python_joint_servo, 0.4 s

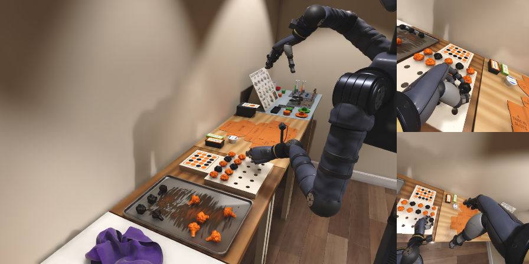R joints 120 15 -84 108 85 -96 93, 440 34 476, 0 0 -100, 100 0 0, 96, tips 15 -12 123, 21 106 124, 4 106 125, -13 107 122, -28 104 102. L joints -2 11 -40 107 -43 -64 127, 500 73 70, 67 -43 -61, -54 -84 0, 19, tips 14 -23 124, 15 -70 125, 6 -45 63, -10 -43 56, -22 -42 51. Torso joints 838. Base. Camera -187 1017 673, 69 -60 -40, -66 -75 1
right.servo_j([2.098, 0.258, -1.468, 1.886, 1.484, -1.674, 1.618])
right.gripper.move(0.096)
right.move_thumb(0.015, -0.012, 0.123)
right.move_index(0.021, 0.106, 0.124)
right.move_middle(0.004, 0.106, 0.125)
right.move_ring(-0.013, 0.107, 0.122)
right.move_little(-0.028, 0.104, 0.102)
left.servo_j([-0.032, 0.201, -0.700, 1.873, -0.759, -1.109, 2.222])
left.gripper.move(0.019)
left.move_thumb(0.014, -0.023, 0.124)
left.move_index(0.015, -0.070, 0.125)
left.move_middle(0.006, -0.045, 0.063)
left.move_ring(-0.010, -0.043, 0.056)
left.move_little(-0.022, -0.042, 0.051)
torso.move(0.838)
base.move(0.000, 0.000, 0.000)

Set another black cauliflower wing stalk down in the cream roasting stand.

right.servo_j([2.097, 0.258, -1.470, 1.887, 1.483, -1.673, 1.619])
left.servo_j([-0.018, 0.217, -0.726, 1.822, -0.768, -1.097, 2.278])
left.gripper.move(0.004)
left.move_thumb(0.014, -0.031, 0.122)
left.move_index(0.016, -0.062, 0.124)
left.move_middle(0.006, -0.044, 0.064)
left.move_ring(-0.010, -0.042, 0.056)
left.move_little(-0.022, -0.042, 0.050)
torso.move(0.840)
